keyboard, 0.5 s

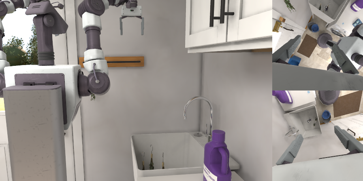R -21 -136 1203, 0 100 0, -100 0 -9, 104. L -435 -139 1197, 29 94 16, 37 4 -93, 104. Camera 932, 0 15 99, 100 1 0

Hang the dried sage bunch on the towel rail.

R> f20 s1 L> f19 s1
